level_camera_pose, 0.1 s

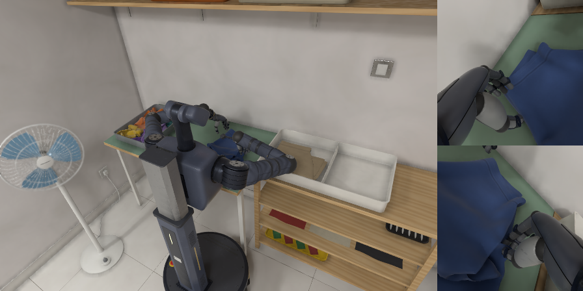R 46 1079 1348, -3 100 3, 34 -2 94, 0, tips 16 38 123, 20 53 125, 4 52 125, -13 47 122, -28 49 109. L -71 1028 1534, 1 100 1, -85 1 -52, 52, tips 15 -14 124, 21 -81 125, 4 -80 125, -13 -81 122, -28 -83 109. Base. Camera 1880, -6 60 80, 100 9 0
R511770587497600503534498594000t500500500i500500500m500500500r500500500l500500500 L482757633501600501415501448052t500500500i500500500m500500500r500500500l500500500 B500500500

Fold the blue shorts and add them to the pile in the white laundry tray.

Rt501511496i500494498m500497499 L476758629501600500421501438051
